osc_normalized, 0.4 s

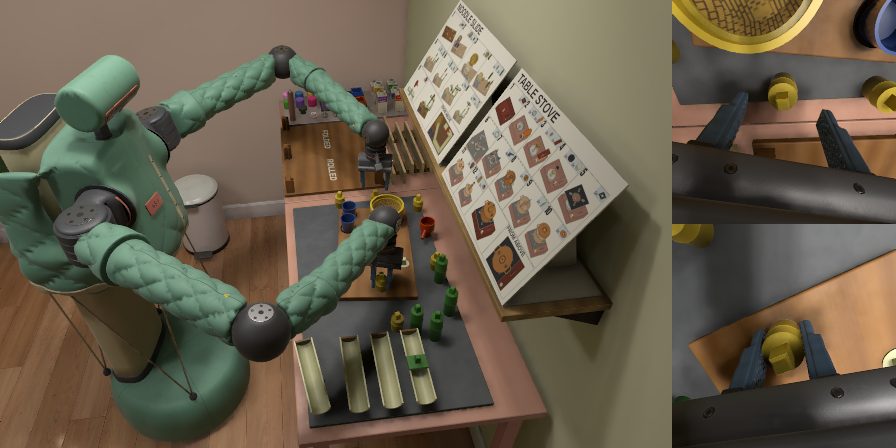R 795 -122 51, -3 -20 -98, -99 15 0, 32. L 776 293 94, 0 0 -100, -99 10 0, 70. Camera 769 -1113 1155, -7 75 -66, 100 6 -4

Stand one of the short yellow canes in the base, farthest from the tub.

[0.006, 0.004, 0.084, 0.000, 0.000, 0.000, 0.59, 0.010, -0.001, -0.009, 0.000, 0.000, 0.000, -0.27]
